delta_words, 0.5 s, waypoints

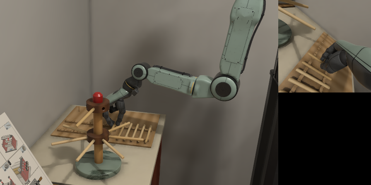R -84 654 1306, 7 100 -2, -98 7 17, 4, tips 20 45 148, 31 68 150, 8 68 150, -13 51 67. Camera 712, 1 36 93, 100 -3 0

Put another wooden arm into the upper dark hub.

R right 37 up 131 near 131 ccw 16 tipleft 5 close 4t502517494i498492497m500492496r500499500
